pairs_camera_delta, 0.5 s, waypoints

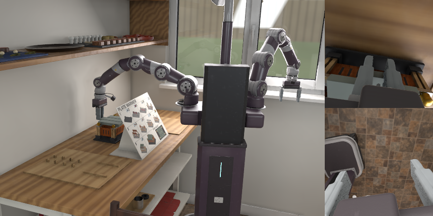R 798 -53 2127, -2 97 26, 100 4 -8, 94. L -389 59 2106, -5 96 26, 37 -23 90, 20. Base. Camera 717, 2 -97 -26

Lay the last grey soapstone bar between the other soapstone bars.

R: position x=+1 y=+0 z=+1 rotation rx=+0.0 ry=+0.0 rz=+0.1 | L: position x=+13 y=+2 z=-5 rotation rx=-0.2 ry=+0.4 rz=-1.3 | base forward=+0 left=+0 turn_left=+0.0
